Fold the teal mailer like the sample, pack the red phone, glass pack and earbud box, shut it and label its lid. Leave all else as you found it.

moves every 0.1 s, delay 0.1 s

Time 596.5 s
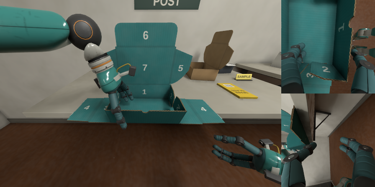C530 R572582299426524563531595500061t500461645i512539647m488539646e615529198 L489551313534594499499500400120t500570646i512432647m488432647e405491276 E500530

L504502499500500502500
L504502499500500502500
L504503499500500502500
L504503499500500502500
L504502499500500502500
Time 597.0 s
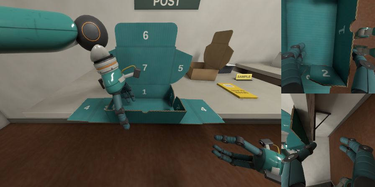C530 R572582299426524563531595500061t500461645i512539647m488539646e615529198 L491552313531595499499500400119t500569646i512432647m488432647e408491278 E500530

L504502499500500502500
L503502499500500502500
L502502499
hold
hold
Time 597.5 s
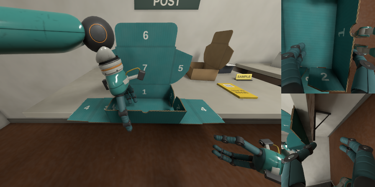C530 R572582299426524563531595500061t500461645i512539647m488539646e615529198 L493553313528596499499500400119t500569646i512432647m488432647e411492279 E500530

hold
R502499505 L502503500
R504498510 L504507501
R507496516500501500500 L506510502500501500500e507501502
R508495519 L506511503
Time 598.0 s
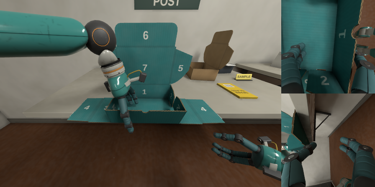C530 R573581302426524563531595500061t500461645i512539647m488539646e615529200 L494555313528596499499499400119t500569646i512432647m488432647e412492279 E500530

R507495516500501500500 L505510503501501500500
R505497511 L504510501500501500500
R503498506500501500500 L502507501
R501500503
Lm500502501
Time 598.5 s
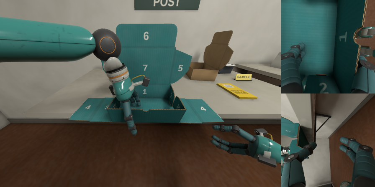C530 R576579308427524564531595499061t500461645i512539647m488539646e615529206 L497558314528596500497501400121t500569645i512432647m488430646e415493280 E500530

Lm500503501
R500498501 Li500504500m500507501
R500493501 L499505501i500512500m500514501
R501485501499500498500
R503475502498498493500 L500505501i500511500m500515501
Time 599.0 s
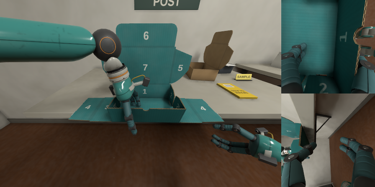C530 R576577308427524564531595499061t500461645i512539647m488539646e616528205 L497558314528596501497502400116t500569645i512439647m488432645e415493279 E500530

R503467502498495487500 L500505501i500510500m500516502
R503462504496493480500 L500505501i500505500m500517502
R502461505495492477500t500499500 L499505501i500504500m500517502
R498460506494492477500t500499501 L499505501t500492501i500503500m500509502
R493462507494493480500 L499505501
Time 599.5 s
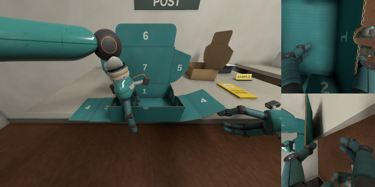C530 R577560309433552553560580498061t500461645i512539647m488539646e633504210 L497558316528596501497502400108t500569646i512450647m488438645e416493280 E500530

R490465509495495486500t500498501e508442533 L499505501t500491501i500505500m500510503
R486469512496496493500 L500505502t500494501i500505500m500511503
R481473516497498501500 L500505502t500495500m500511502
R476479517499499507500 L499506501t500496500i500504500m500511502
R472482518500500509500 L499506501t500496500i500503500m500512502
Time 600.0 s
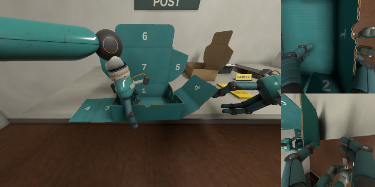C530 R570543315438564544571570498062t500460646i512539647m488539646e638479226 L497558318528596501497502400093t500558647i512455647m488440645e417493280 E500530

R470485518500500508500 L499506501t500496500i500504500m500513502
R469487518500500506500t500498499 L499506501t500496500i500504500
R468490517500500505500 L499506501t500496500i500504500m500513501
R467493516500500504500 L499506501t500497500i500504500
R466497514 Lt500496500i500504500m500513501
